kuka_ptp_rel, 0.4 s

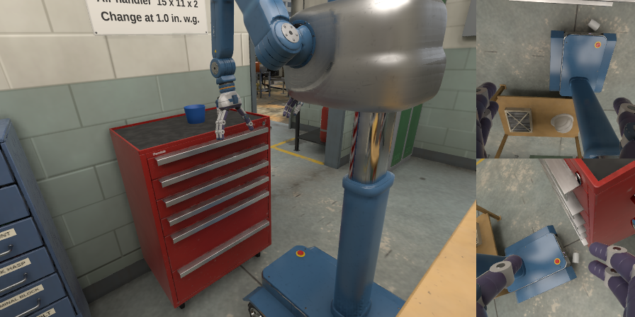R joints 138 41 123 6 -25 -6, 408 -205 983, -2 58 -81, 90 -35 -28, 75, tips 0 -47 145, 12 45 146, -12 45 146. L joints 149 0 141 2 -20 88, 310 223 1008, -22 -1 -98, 0 -100 1, 126, tips 0 75 146, 12 -74 146, -12 -74 147. Torso joints 831. Camera -420 771 1280, 74 -55 -39, -62 -78 -6

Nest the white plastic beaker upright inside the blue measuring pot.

R: PTP_REL {A1 -18.08, A2 -17.61, A3 -6.72, A4 36.56, A5 1.21, A6 -24.39}
R: GRIP(76.1)
L: PTP_REL {A1 -0.26, A2 -0.35, A3 0.37, A4 1.02, A5 0.65, A6 -0.85}
